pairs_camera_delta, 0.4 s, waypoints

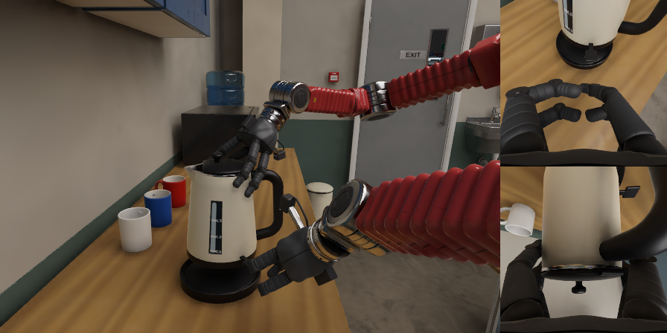R -46 24 701, -58 79 -21, 58 22 -78, 110, tips 19 -66 149, 18 60 150, -18 61 150, -18 -67 148. L 40 186 565, -42 53 73, 80 -15 57, 0, tips 0 0 147, 18 -11 109, -18 -11 108, -18 11 108. Camera 438, 1 -96 -27

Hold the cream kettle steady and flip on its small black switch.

R: position x=-7 y=+26 z=-19 rotation rx=-0.3 ry=-0.9 rz=-0.2 grip=-15 thumb thumb_x=+0 thumb_y=+37 thumb_z=+2 index index_x=+0 index_y=-61 index_z=-7 middle middle_x=+0 middle_y=-60 middle_z=-6 ring ring_x=+0 ring_y=+63 ring_z=-3 | L: position x=+1 y=+0 z=+0 rotation rx=+0.0 ry=-0.1 rz=+0.0 thumb thumb_x=+0 thumb_y=+0 thumb_z=+0 index index_x=+0 index_y=+0 index_z=+0 middle middle_x=+0 middle_y=+0 middle_z=+1 ring ring_x=+0 ring_y=+0 ring_z=+0
